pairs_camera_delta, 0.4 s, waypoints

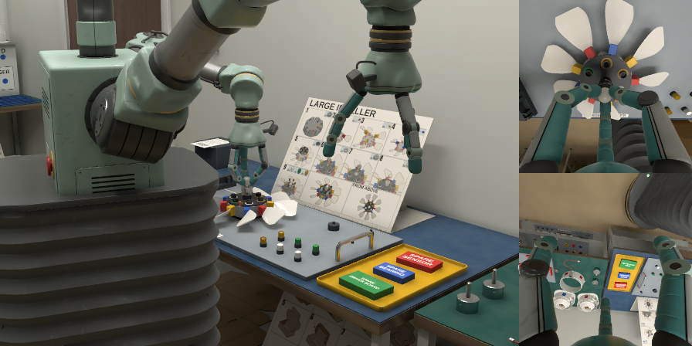R 186 -33 1013, 0 96 27, -36 -26 90, 142, tips 0 -82 147, 71 41 147, -71 41 147. L -31 15 1705, -1 96 28, 95 9 -30, 13, tips 0 14 146, 14 -7 146, -13 -8 145. Base. Camera 584, 0 -96 -27

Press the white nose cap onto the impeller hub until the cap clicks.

R: position x=+0 y=+0 z=+0 rotation rx=+0.0 ry=+0.0 rz=-0.1 | L: position x=+0 y=+10 z=+3 rotation rx=-0.2 ry=+0.3 rz=-0.1 grip=-13 thumb thumb_x=+0 thumb_y=-16 thumb_z=-9 index index_x=-23 index_y=+11 index_z=-15 middle middle_x=+22 middle_y=+11 middle_z=-14 | base forward=+0 left=+0 turn_left=+0.0
